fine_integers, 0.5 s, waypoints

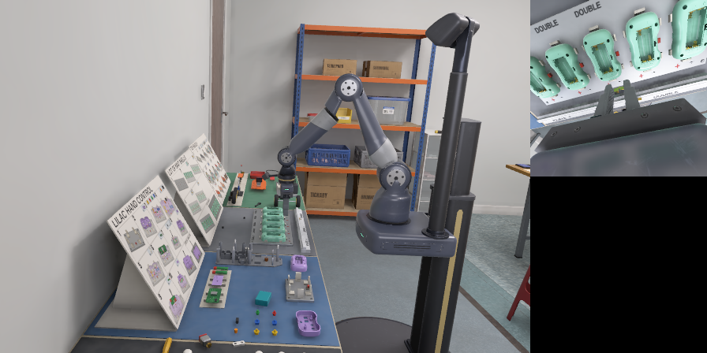R 451 -55 53, -3 0 -100, 0 -100 0, 20. Base. Camera 542 1524 582, 0 -97 -24, -100 -1 4
45140,-5474,5348,-31404,23,408,2027,0,0,0

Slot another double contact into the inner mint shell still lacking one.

52034,2175,5160,-31354,29,719,1756,4,-2,-3
